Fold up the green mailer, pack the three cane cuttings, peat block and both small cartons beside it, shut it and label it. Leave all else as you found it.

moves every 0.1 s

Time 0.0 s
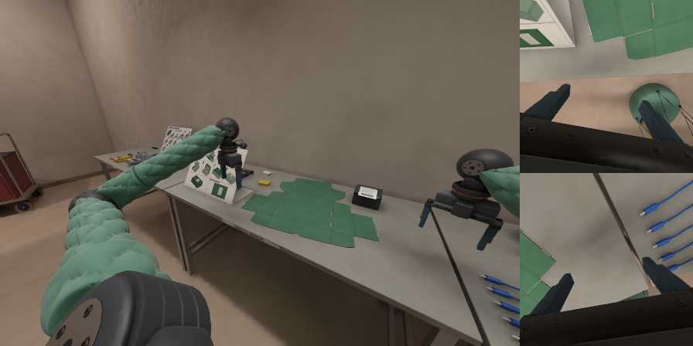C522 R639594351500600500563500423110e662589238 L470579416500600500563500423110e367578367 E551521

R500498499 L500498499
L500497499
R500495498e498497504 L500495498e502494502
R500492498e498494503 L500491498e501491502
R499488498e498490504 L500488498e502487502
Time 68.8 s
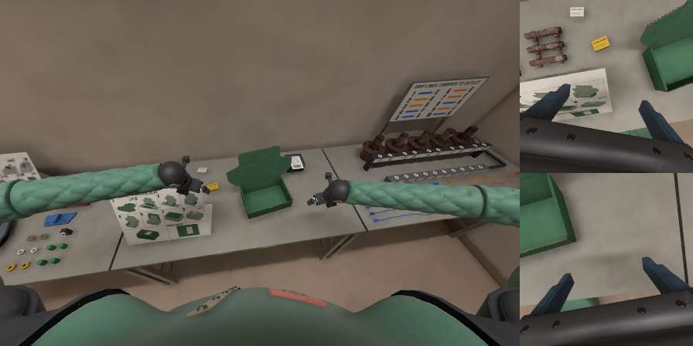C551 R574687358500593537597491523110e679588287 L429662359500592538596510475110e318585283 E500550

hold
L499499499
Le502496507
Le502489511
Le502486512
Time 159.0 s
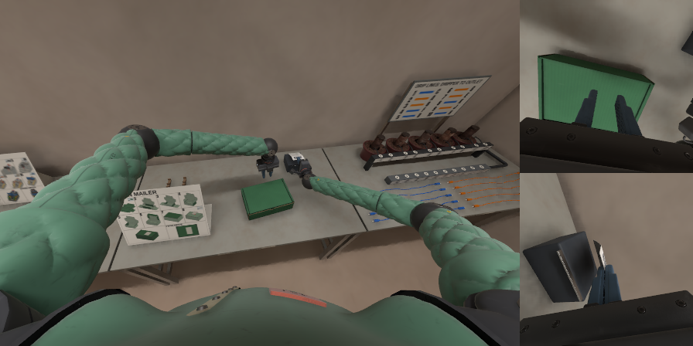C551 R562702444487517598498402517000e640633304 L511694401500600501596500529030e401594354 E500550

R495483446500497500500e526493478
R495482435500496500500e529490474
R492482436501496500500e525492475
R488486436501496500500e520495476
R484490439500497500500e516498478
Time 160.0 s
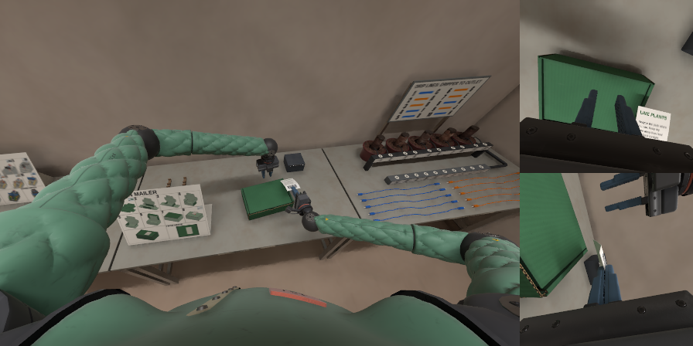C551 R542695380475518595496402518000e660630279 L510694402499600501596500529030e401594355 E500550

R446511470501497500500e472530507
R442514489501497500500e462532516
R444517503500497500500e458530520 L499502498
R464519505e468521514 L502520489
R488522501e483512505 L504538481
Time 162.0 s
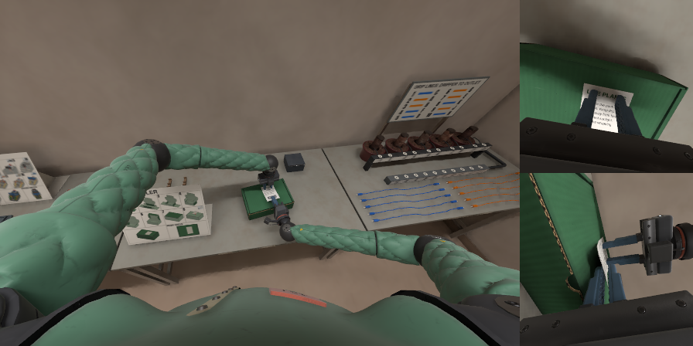C551 R519711377471517594495402517008e641648284 L513716397499600502596500529030e407606353 E500550

R503496488
R507493475
R511487465e518493486 L500507496
R511471464e522486488 L502499492
R512459469500500500540e525481489 L504492486
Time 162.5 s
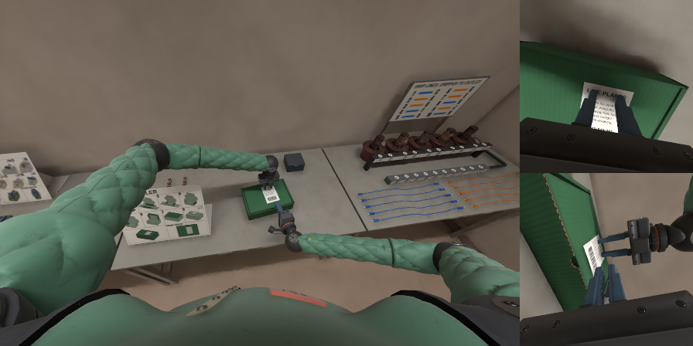C551 R523702361471518594495402517008e648645277 L513715394499600501596500529030e407606352 E500550

R522466484500500500540e526477491 L506493479
R532482501501500500540e525476494 L505499476
R538489509501500500540e525474495 L503504483
R539491510501500500524e524473494 L500506494
R539491510e522473494 L499506498
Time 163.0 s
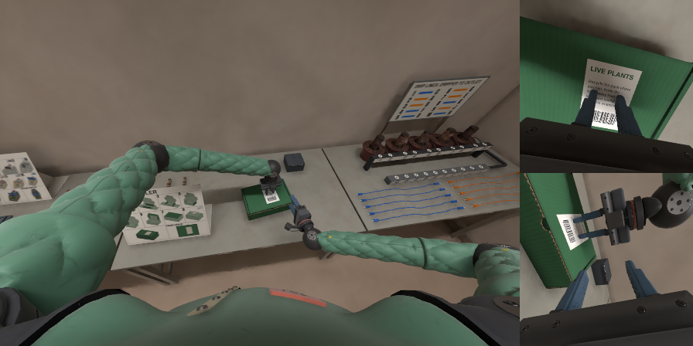C551 R542693363471517594495402517060e663631272 L515716387500600501596500529030e406607352 E500550

R540491510 L499507498
R539491510 L499508498
R539491510 L500506497
R540491511 L501499493
R539491510e517474494 L503491487
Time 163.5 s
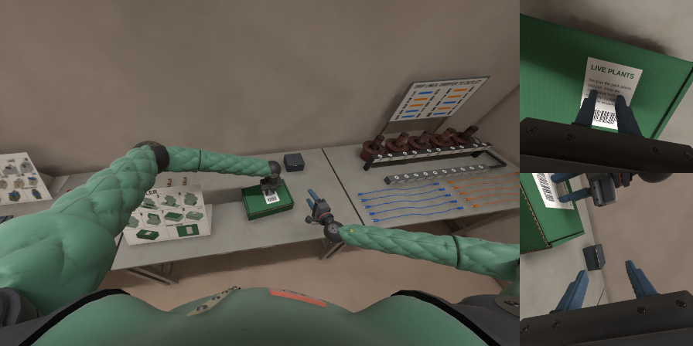C551 R564689369471517594495402517060e674616266 L515715386499600501596500529030e406607351 E500550

R538490509 L505492480
R536490508 L505498476
R522493504 L503505482e506505499
L500506493
L499506499
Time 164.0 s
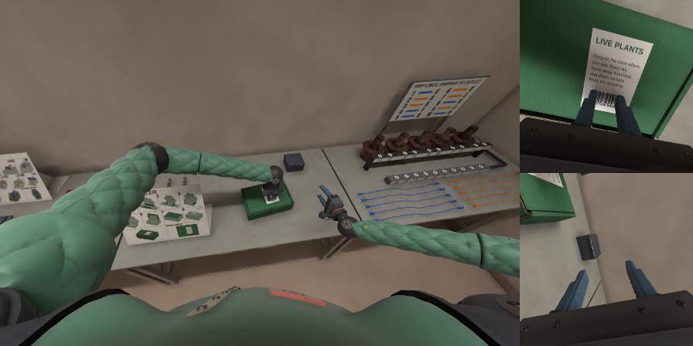C551 R576686372471517594495401516060e680606262 L517716379500600501596500529030e405608351 E500550

L499506499
L499507498
L500505497
L500493497
L497479495499500499530
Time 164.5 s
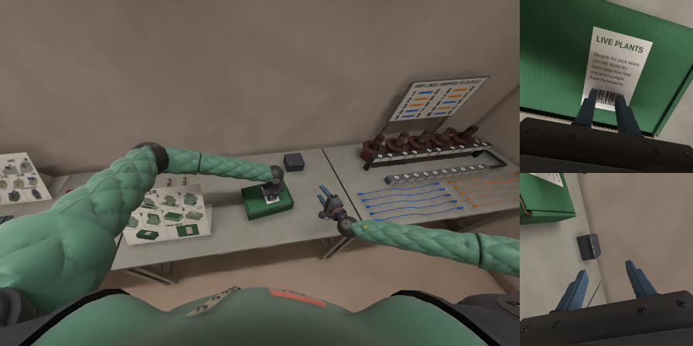C551 R577687372471517594495402517060e680607262 L517714378500600501596500529030e405608351 E500550

L479465490e476481501
L460458483e459473497
L450456479e451472492
L449457479
L451457480
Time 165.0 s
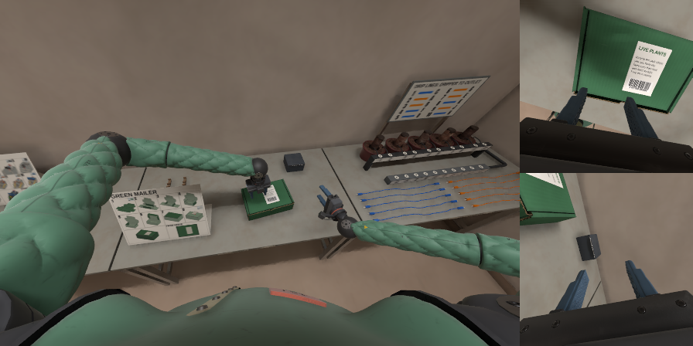C551 R577686371471517594495401516060e680607262 L496692369501600501596499529060e382594347 E500550

L451457480499500501500e452472483
L452459481e456471482
L454460482e457473479
L471474487e474484486
L489490494
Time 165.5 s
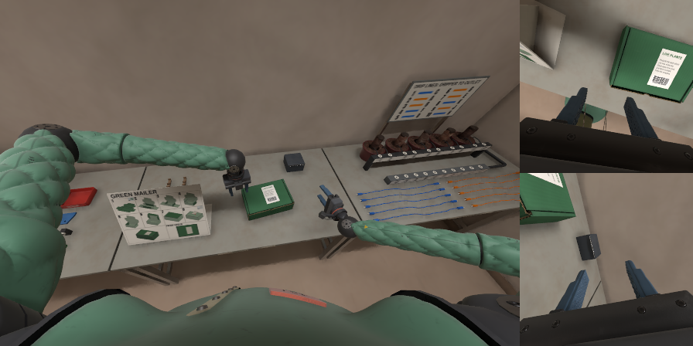C551 R577686372471517594495401516060e681606262 L476674362500600501596499529060e358581337 E500550

R500499499
hold
hold
hold
hold
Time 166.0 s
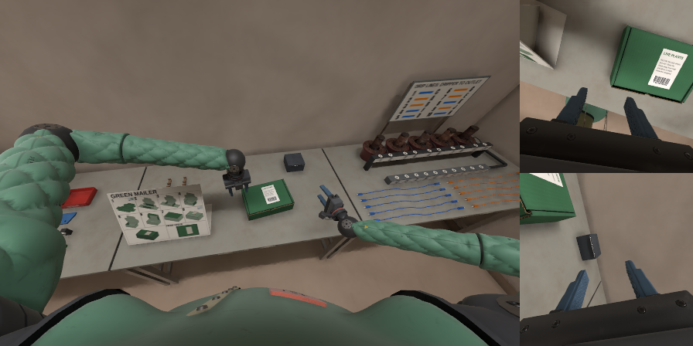C551 R577686372471517594495401516060e680606262 L476674361500600500596500529060e358580337 E500550

hold
hold
hold
L499499499
hold
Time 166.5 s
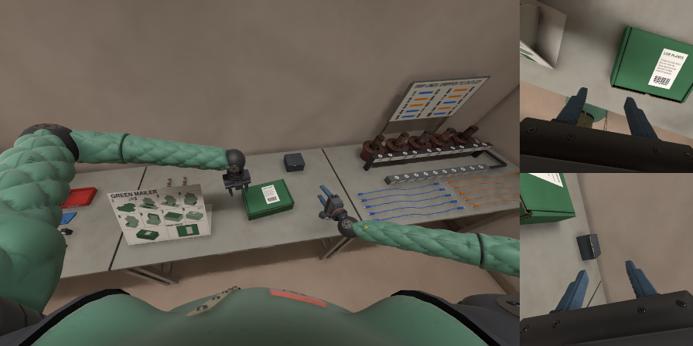C551 R577686372471517594495401516060e681606262 L476674361500600500596500529060e358580337 E500550

hold
hold
hold
hold
hold
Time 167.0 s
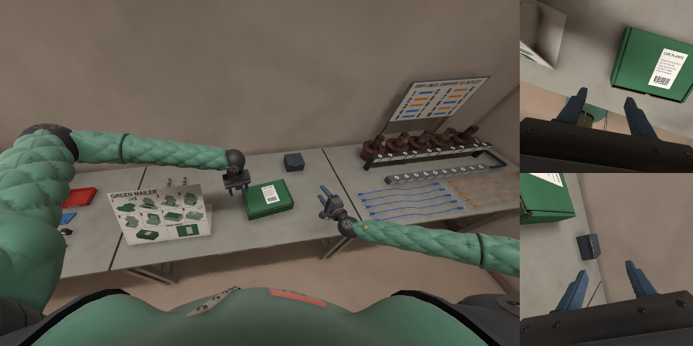C551 R577686372471517594495401516060e681606262 L476674361500600500596500529060e358580337 E500550

done
